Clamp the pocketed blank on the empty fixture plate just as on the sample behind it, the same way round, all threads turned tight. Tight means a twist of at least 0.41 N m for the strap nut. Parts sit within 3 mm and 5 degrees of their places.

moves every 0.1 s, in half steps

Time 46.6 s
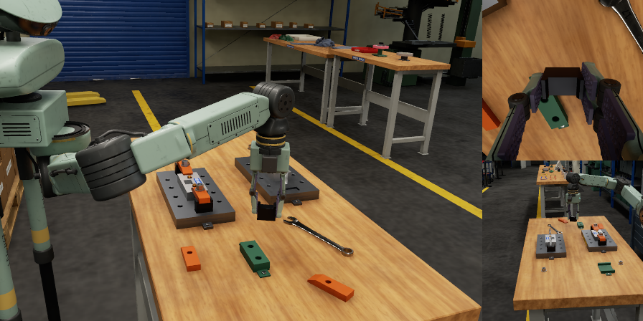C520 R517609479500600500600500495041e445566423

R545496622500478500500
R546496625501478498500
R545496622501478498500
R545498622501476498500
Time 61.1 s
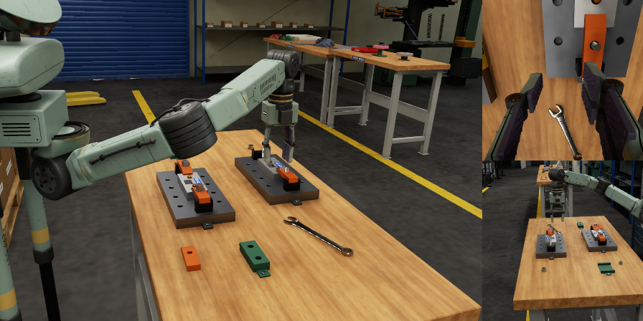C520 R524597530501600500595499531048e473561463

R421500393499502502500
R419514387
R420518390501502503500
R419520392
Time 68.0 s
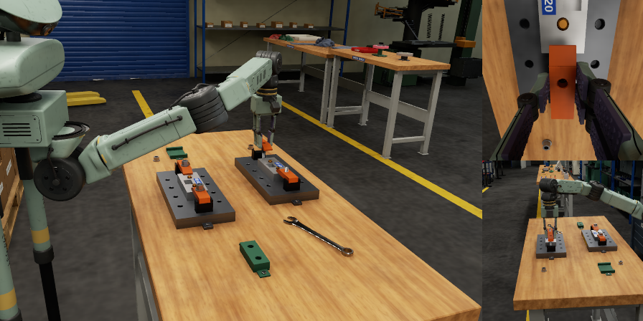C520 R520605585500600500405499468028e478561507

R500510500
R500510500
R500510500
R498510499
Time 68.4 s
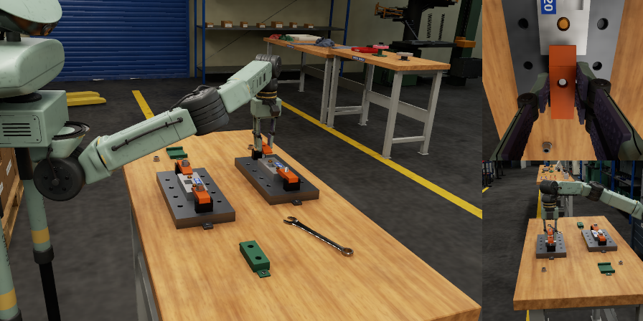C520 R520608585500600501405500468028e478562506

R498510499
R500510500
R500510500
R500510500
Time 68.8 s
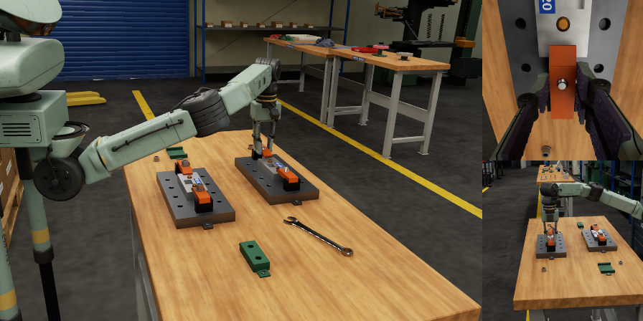C520 R520610585500600501405500468028e479563505

R500508500
R500508500
R500506500
hold
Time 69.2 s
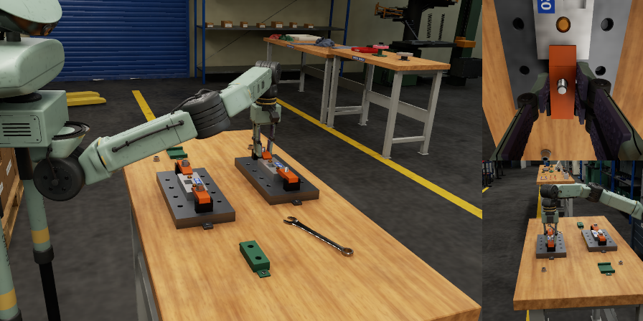C520 R520612585500600500405500468028e479564505

hold
R500502500500500500516
hold
hold
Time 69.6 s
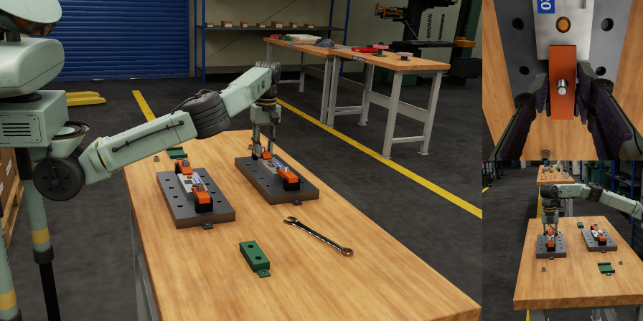C520 R520612585500600500405500468032e479564505

hold
hold
hold
R500492500
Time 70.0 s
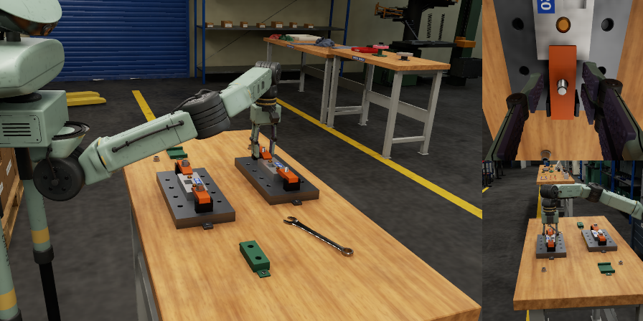C520 R520613585500600500405500468044e479564505

R500468500
R500444500
R498436499
R498450499
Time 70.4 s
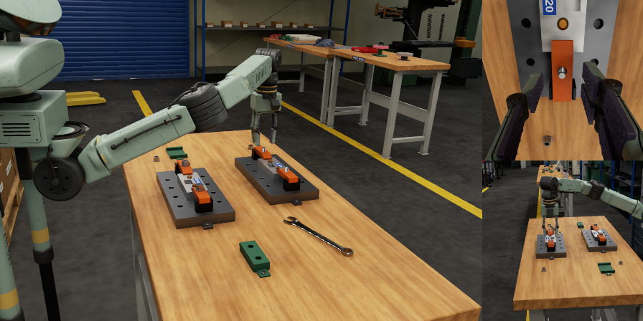C520 R520602585500600501405500468044e477560507

R500472500
hold
hold
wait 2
B501501502
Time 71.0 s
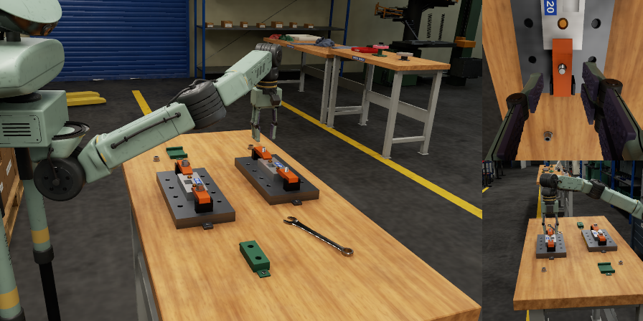C520 R520599585500600500405500468044e477559508

B507507514
B516516531
B523524547
B527528554
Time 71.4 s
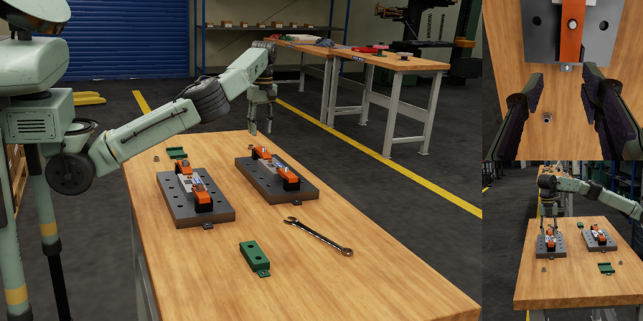C520 R517599604500600501408500461044e479559525

B526527552
B520520540
B510510521
hold
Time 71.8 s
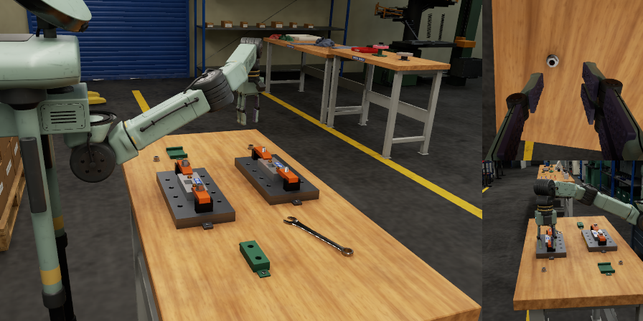C520 R508600635500600500413500450044e480559551

hold
hold
hold
hold
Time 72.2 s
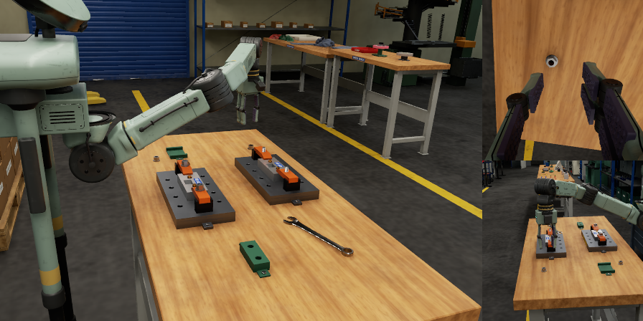C520 R508599634500600500413500450044e480559550

hold
R504506506500462500491
R506514511500426500500
R508518512500410500500
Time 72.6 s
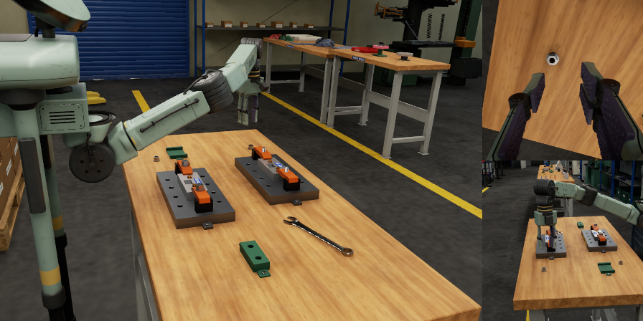C520 R509601635500600500429500429037e481561552

R508518512500408500500
R507518509501406498500
R505520508501408498500
R505520508501408498500
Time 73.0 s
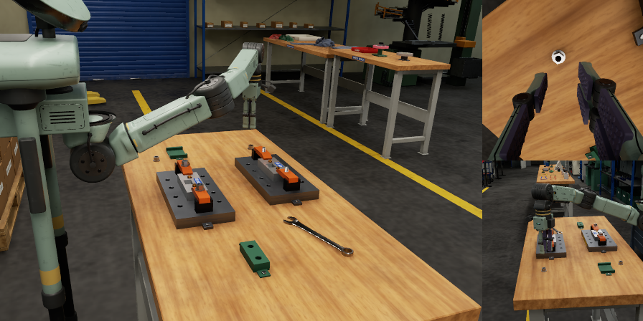C520 R511605637500600501488501401035e482565554

R503518508498408499500
R502518505498406499500
R501518503500406500500
R504522501500406500500
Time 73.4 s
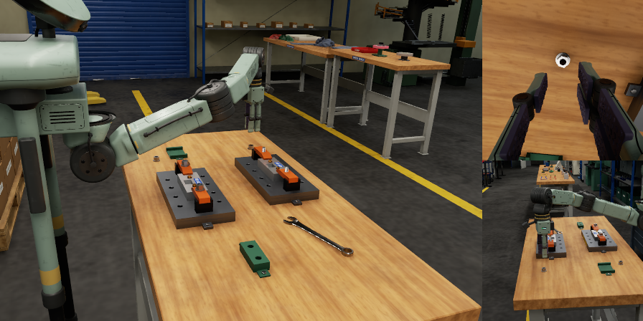C520 R511609638500600500553500415035e482568555

R504522501500406500500
R499520502500408500500
R499520502500414500500
R500512500500446500500
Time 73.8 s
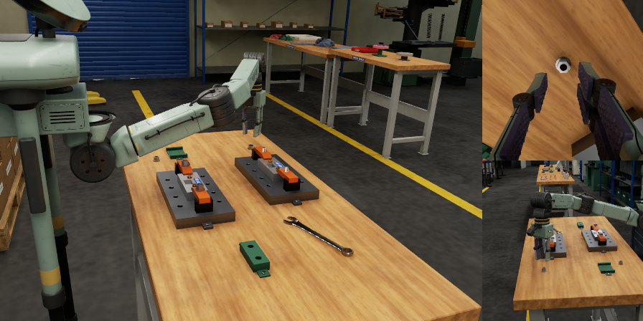C520 R511613638500600500591500459035e484571555

hold
hold
hold
R502516501500466500500
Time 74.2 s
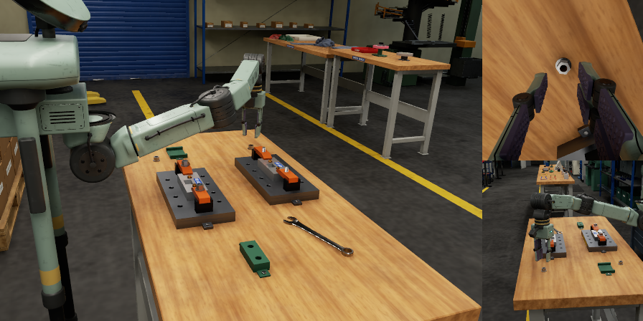C520 R511614638500600500597500474035e484572555

R502534501500434500500
R500544500500436500500
R500544500500456500500
R500536500500478500500
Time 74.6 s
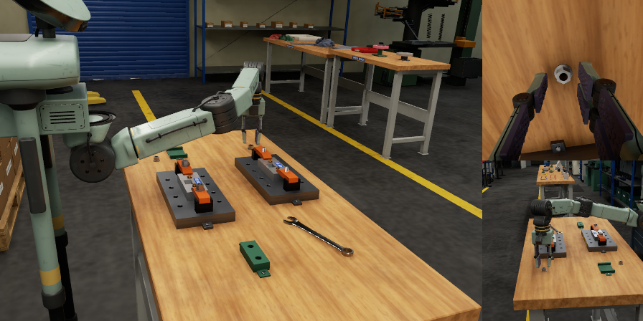C520 R511622638500600500599500515035e486576553

R500526500500494500465
R500514500
hold
R500500500
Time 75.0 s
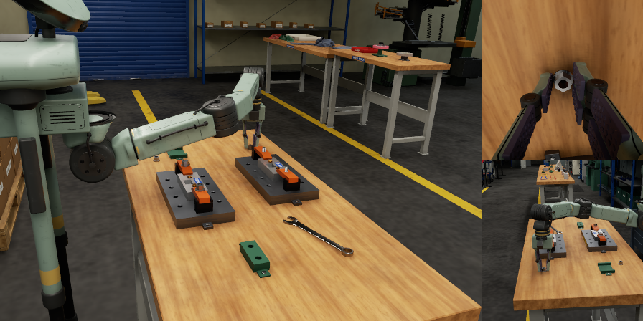C520 R512625638500600500598500517019e486578553

hold
hold
hold
hold
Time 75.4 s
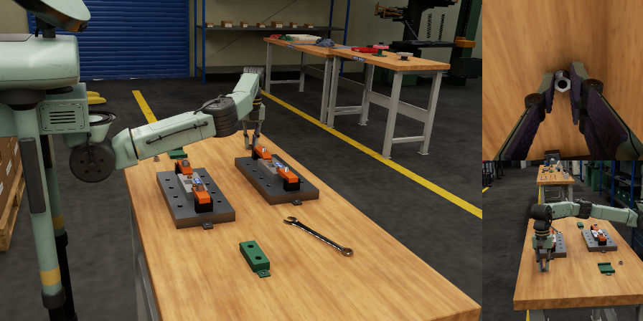C520 R512625638500600500599500517016e486578553

R500496500500496500500
R500474496500484500500
R501452487500470500500
R506440468500454500500
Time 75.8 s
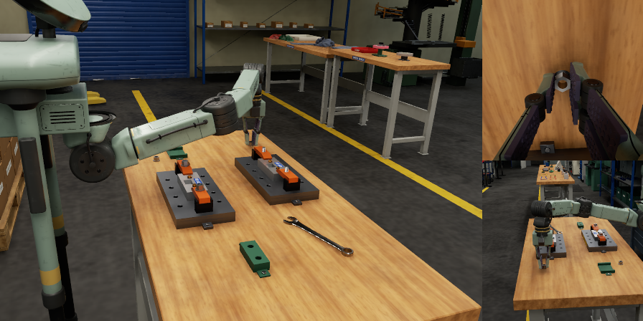C520 R512620637500600500596500528016e486576552

R510440452500442500500
R511450444500432500500
R509462443500424500500
R509468437498418499500
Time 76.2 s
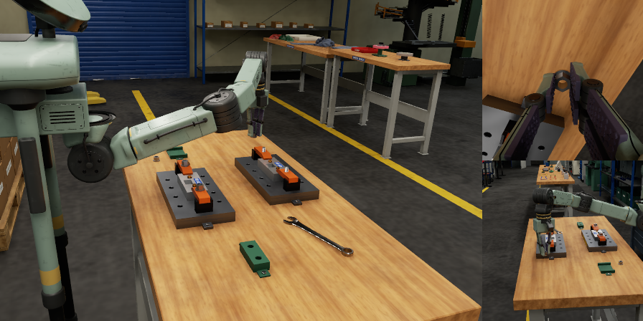C520 R513609626500600501571499570016e488571542

R512468430498416499500
R513466421497414501500
R514468418499414502500e504480429
R514474420499416502500e500480427
